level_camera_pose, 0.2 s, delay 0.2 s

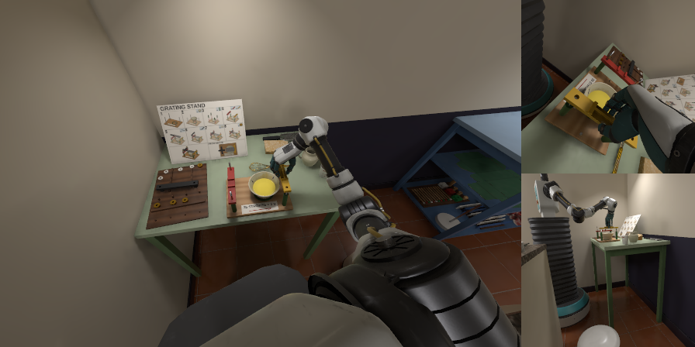R 90 543 480, 0 100 1, -98 0 -20, 22, tips 16 27 124, 21 64 126, 4 64 125, -12 63 121, -27 59 109. Base. Head -26 49. Camera 1548, 0 75 66, 100 0 0
R522636370500600501402500480022t500500500i500500500m500500500r500500500l500500500 B500500500 E500500

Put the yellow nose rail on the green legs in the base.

R523638370500600501402500479008t501529490i499483494m501491497r500497499
